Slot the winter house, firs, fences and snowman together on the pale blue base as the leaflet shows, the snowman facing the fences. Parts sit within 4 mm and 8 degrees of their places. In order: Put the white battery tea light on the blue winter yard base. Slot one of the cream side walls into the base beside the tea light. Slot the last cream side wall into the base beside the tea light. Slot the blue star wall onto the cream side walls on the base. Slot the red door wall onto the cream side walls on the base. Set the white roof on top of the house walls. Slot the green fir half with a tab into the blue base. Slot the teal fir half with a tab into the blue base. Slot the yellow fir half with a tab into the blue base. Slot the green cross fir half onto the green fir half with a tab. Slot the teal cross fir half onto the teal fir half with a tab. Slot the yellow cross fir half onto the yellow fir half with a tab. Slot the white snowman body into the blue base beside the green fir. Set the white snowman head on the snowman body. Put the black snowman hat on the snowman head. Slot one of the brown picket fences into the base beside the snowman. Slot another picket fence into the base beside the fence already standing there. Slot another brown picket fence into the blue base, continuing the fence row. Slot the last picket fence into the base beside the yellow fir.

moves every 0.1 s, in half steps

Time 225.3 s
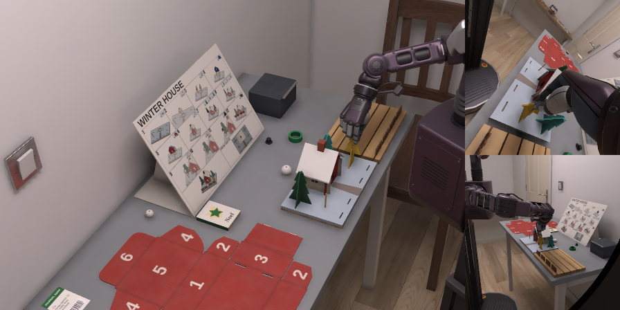C540 R570791604497600496441495420000t513532605i514544606m505537560r492535552l482533548e647735621

R498512498
R498508498
R500506498
R500506498
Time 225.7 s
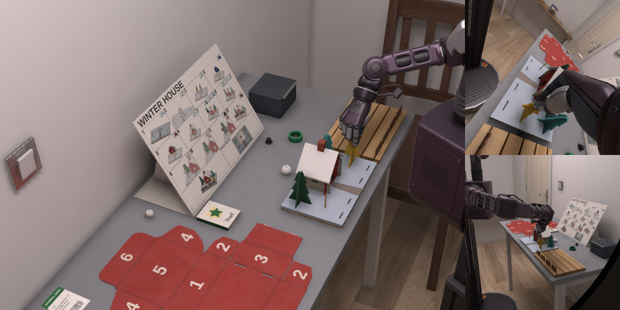C540 R570793604497600496441495420000t513532605i514544606m505537560r492535552l482533548e646736621

R500504498
R500504498
R498506498
R498508498
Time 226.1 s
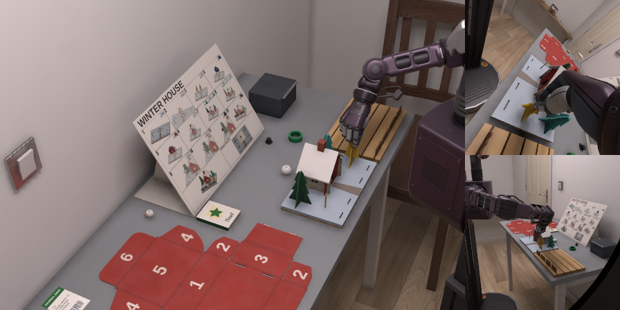C540 R570794604497600496441495420000t513532605i514544606m505537560r492535552l482533548e646736621

hold
hold
hold
R500502498
R500508498
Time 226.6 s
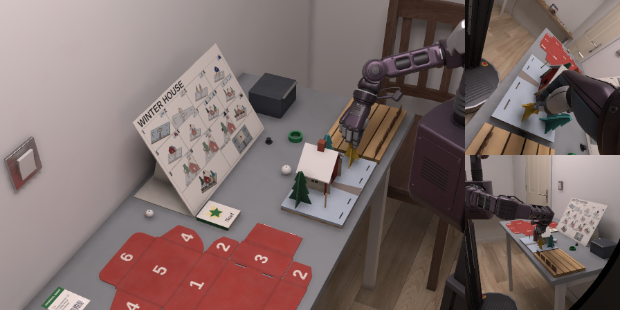C540 R570795604497600496441495420000t513532605i514544606m505537560r492535552l482533548e646737621

R500516498
R498520498
R498520498
R500518498
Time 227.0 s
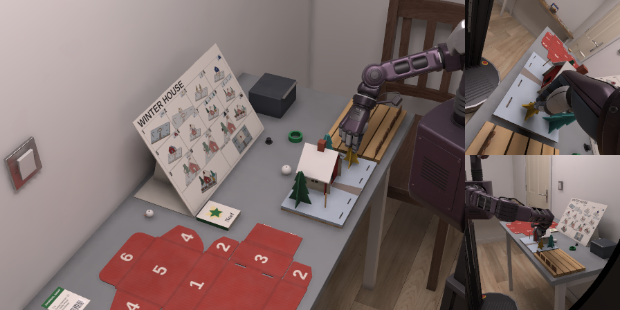C540 R570799604497600496441495420000t513532605i514544606m505537560r492535552l482533548e646739621

R501514496
R501510496e500498500
R498506498
hold
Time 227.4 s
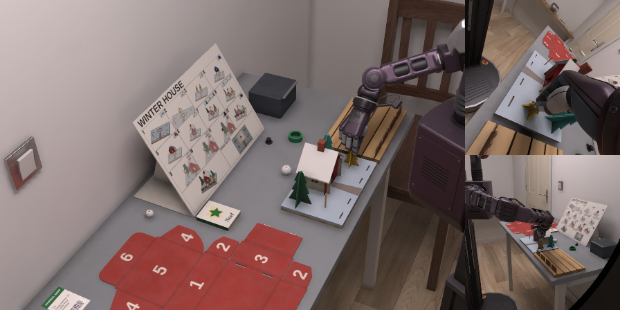C540 R570801604497600496441495420000t513532605i514544606m505537560r492535552l482533548e645739621

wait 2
Rt500503499i500498499
Rt501500500i500499500
Rt500498500i500502500
Rt500496500i500504500
Rt500492500i499510500m500500501r500500501l500500501
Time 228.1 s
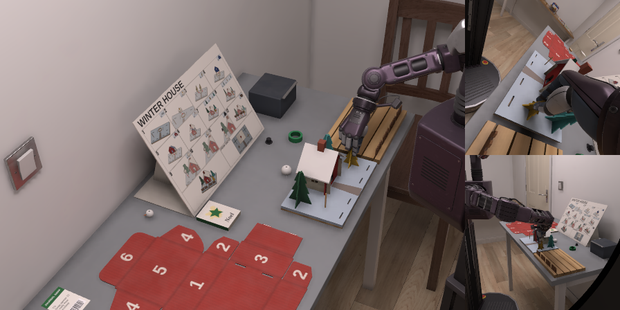C540 R570801604497600496441495420000t513530605i514544606m505537560r492535552l482533548e645739621

Rt500493499i498513499r500500502
Rt500498500i499506499m500500502l500500501
Rl500500501
R500496498r500499501
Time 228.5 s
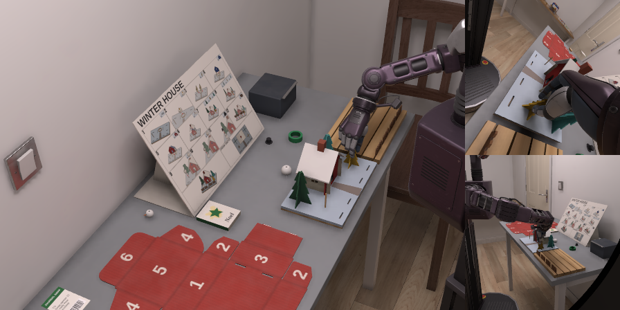C540 R570801604497600496441495420008t513525605i513554606m505536562r492535554l482533549e645739621

R500490498t500501500i500499500
R498478498l501500501
R498466498
R498452498
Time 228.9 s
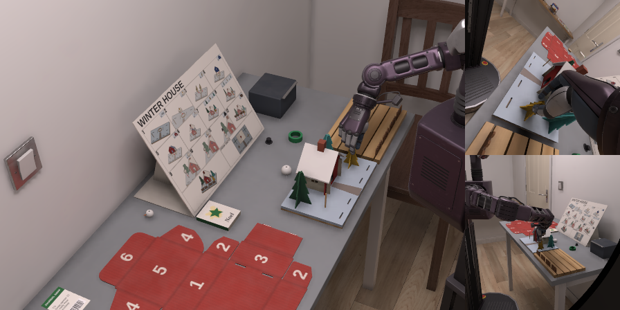C540 R570797604497600496441495420007t513526605i513553606m505536562r492534555l482533550e646738621

R500442498
R500446498
R500460498
R498476498
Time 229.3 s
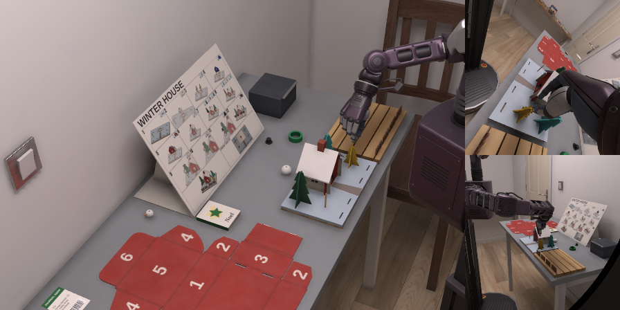C540 R570787604496600496441495420007t513526605i513553606m505536562r492534555l482533550e647733621

hold
hold
hold
Rt500499500i500501500m500500501
Rt500492501i500510502m499501510
